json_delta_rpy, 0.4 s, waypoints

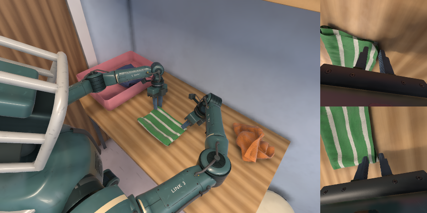R 568 -74 792, -19 37 -91, 98 0 -20, 26. L 563 119 791, -20 -23 -95, 98 0 -20, 27. Base. Camera 92 -340 1475, 50 47 -72, 70 -72 2

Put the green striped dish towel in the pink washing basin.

{"right": {"position": {"x": 19.8, "y": 0.8, "z": 4.9}, "rotation": {"roll": 0.2, "pitch": -8.0, "yaw": 0.1}, "grip": 0.33}, "left": {"position": {"x": 20.3, "y": 0.1, "z": 4.6}, "rotation": {"roll": 0.0, "pitch": -8.0, "yaw": -0.1}, "grip": 0.33}, "base": {"forward": -0.1, "left": 0.0, "turn_left": 0.0}}
